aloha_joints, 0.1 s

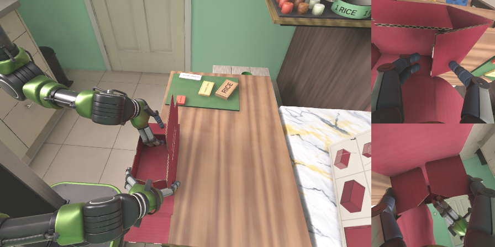R joints -13 -5 92 36 -45 -156, 466 30 46, -9 78 -62, -98 5 20, 126, tips 0 -82 140, 12 66 147, -12 71 146. L joints -22 -10 110 -49 -93 -65, 472 181 79, 44 4 -89, 0 100 5, 57, tips 0 41 146, 12 -33 147, -12 -33 147. Torso joints 606. Base. Camera 599 -277 663, -5 66 -75, 100 7 -1
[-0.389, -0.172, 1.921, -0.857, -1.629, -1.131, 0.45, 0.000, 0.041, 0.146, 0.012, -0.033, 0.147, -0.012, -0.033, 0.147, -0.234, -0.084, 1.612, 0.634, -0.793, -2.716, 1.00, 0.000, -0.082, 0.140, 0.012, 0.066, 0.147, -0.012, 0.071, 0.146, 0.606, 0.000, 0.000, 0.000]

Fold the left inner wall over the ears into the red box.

[-0.363, -0.172, 1.903, -0.798, -1.608, -1.131, 0.32, 0.000, 0.016, 0.142, 0.012, -0.033, 0.147, -0.012, -0.034, 0.147, -0.235, -0.077, 1.604, 0.634, -0.803, -2.706, 0.94, 0.000, -0.056, 0.149, 0.012, 0.042, 0.150, -0.012, 0.056, 0.150, 0.605, 0.000, 0.000, 0.000]
